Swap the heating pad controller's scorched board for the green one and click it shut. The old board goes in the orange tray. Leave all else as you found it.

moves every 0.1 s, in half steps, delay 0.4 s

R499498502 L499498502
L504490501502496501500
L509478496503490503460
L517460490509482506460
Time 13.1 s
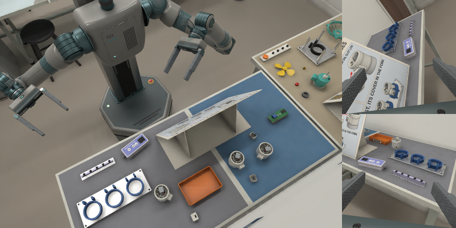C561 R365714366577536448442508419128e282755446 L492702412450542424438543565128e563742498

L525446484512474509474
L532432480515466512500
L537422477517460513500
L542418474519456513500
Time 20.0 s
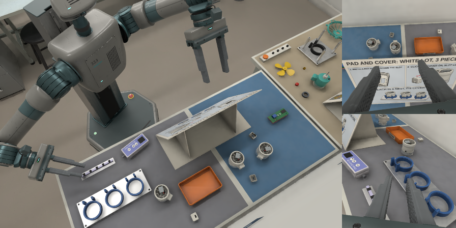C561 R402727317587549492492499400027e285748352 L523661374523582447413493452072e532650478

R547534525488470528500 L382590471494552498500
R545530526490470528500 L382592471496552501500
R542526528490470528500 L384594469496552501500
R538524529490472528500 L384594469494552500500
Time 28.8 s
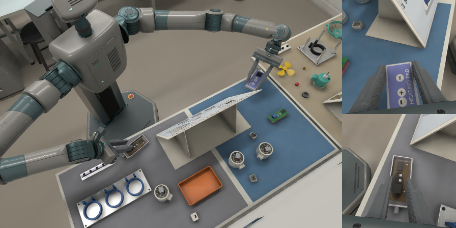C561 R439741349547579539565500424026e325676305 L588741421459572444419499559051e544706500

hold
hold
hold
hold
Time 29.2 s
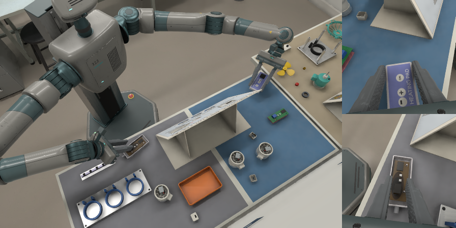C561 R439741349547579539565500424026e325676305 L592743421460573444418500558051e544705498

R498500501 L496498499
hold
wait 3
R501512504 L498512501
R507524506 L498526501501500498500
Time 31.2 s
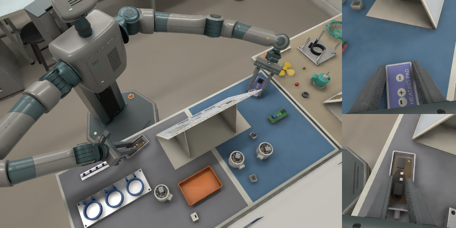C561 R440751351547579540564501423015e329676303 L592753420461573444418500558066e543710498

R498482501 L498460499500498500500
R498466499 L503446490500490500500
R501448498 L508442477500480500466
R514428485 L514452464500470500500
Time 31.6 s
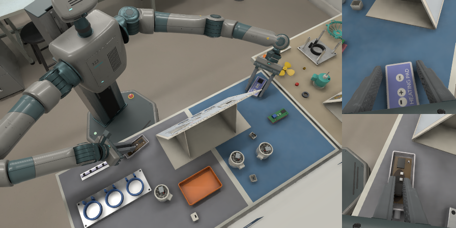C561 R440750351547579540564501423015e329676303 L592752420461573445418500558066e543710499

R530416471504502501500 L518468455500462500500
R553412448506506502500e534460497 L521482452500456500500
R570416432508508502500e553458493 L524492450500454500500
R584424419510512503500e567458491 L524494448500452500500
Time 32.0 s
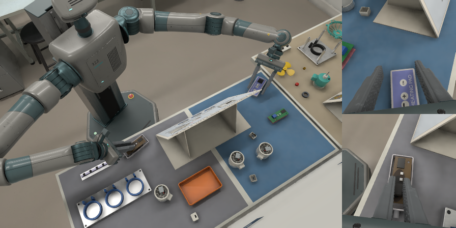C561 R441744350547579540564501423015e328674304 L593744417465574442414500551032e544707500

R593434413510514503500e579458490 L524494448500452500500
R602446411508516502500e594462490 L524494448500452500500
R610460413504520501500e600466491 L524494450500454500500
R618478415502524501500 L524494450500454500500
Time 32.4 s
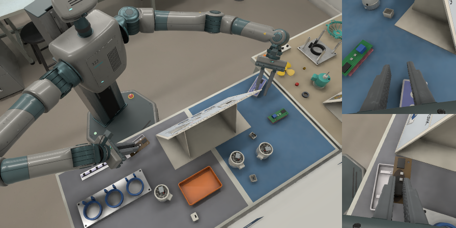C561 R449732342547578541562504421015e332669304 L596743411478574436405500532032e544708503

R622496421500526500500 L523494452501454498500
R627516426496530499500e619462505 L523494452501452498500
R630530431494532498500e622464509 L523494452501452498500
R628548439490534497500 L522494454498454499500
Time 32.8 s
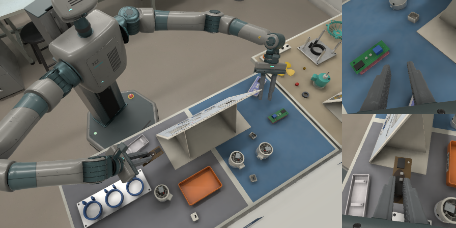C561 R467724326549577540553509416015e349662302 L601742401497575434400499504032e543709505

R624558446488534497500 L522494456498454499500
R611564455488532497500 L521494460500458500500
R597562464488528497500e606498516 L517494465501464498500
R576552472490524497500e587504515 L514494471501470498500
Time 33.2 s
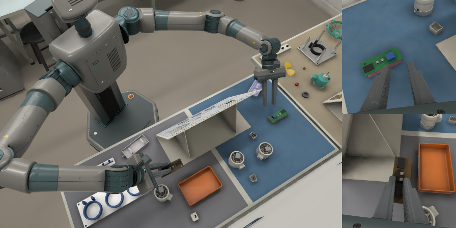C561 R487728315554578530539508408015e367657303 L605742394514575436402500478032e544707503

R557542482490518497500e569506512 L510496480501478498500
R534526488494512498500e545504510 L506496487500486500500
Re528502505
hold
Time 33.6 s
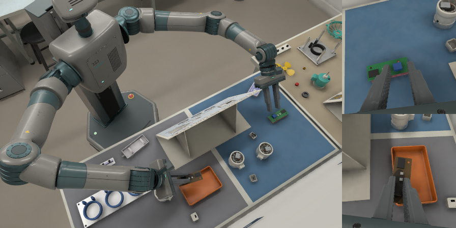C561 R504737308559579517525503403015e384655305 L608741388527575440409500458032e544706499

hold
hold
hold
R498514499 L503512497
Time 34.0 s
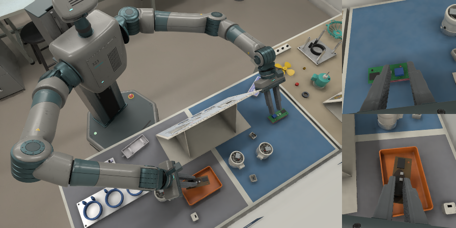C561 R508741307560579513520501402015e389655307 L609741386531575442412500453032e544705497

R497530497498498499500 L506524493
R497546497 L507536489501498498500
R497554497 L507542489
R498548499500498500500 L504538491
R498536501 L503530495
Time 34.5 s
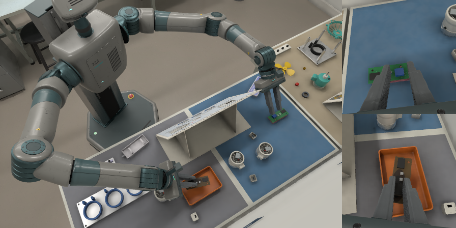C561 R508743307560579512520500402015e389656307 L609743386531575442412500453032e544706496

R498522501
hold
L498502501
R499498502500500500514 L498500501500500500468
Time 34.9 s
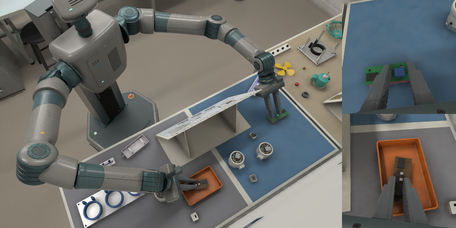C561 R508751306560579513521500402015e391660305 L611749384532575442412500452032e543709494

R499498502500500500510
hold
hold
hold
